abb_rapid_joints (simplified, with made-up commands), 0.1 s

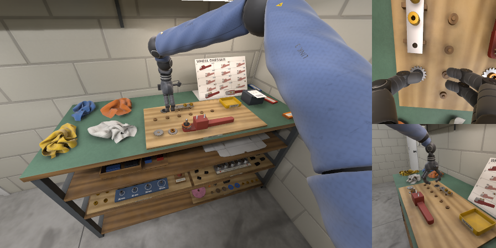R joints 118 7 -126 75 -66 34 -33, 910 5 65, 2 0 -100, -99 -16 -2, 50, tips 0 -37 160, 15 35 161, -15 36 162. Torso joints 521. Camera 144 -12 511, 79 -9 -60, -12 -99 0
MoveAbsJ [118.1,7.5,-125.8,75.3,-65.5,33.5,-32.6], v10, fine, tool0;
g_MoveTo 49.5;
Set_thumb [0.0,-36.5,160.2];
Set_index [15.2,35.3,161.3];
Set_middle [-15.2,35.7,161.5];
Set_torso [520.9];

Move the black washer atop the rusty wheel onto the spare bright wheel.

MoveAbsJ [121.0,11.8,-124.6,83.5,-65.8,32.4,-29.7], v400, fine, tool0;
g_MoveTo 49.1;
Set_thumb [0.0,-36.4,159.7];
Set_index [15.2,35.5,161.6];
Set_middle [-15.2,35.5,161.5];
Set_torso [521.9];
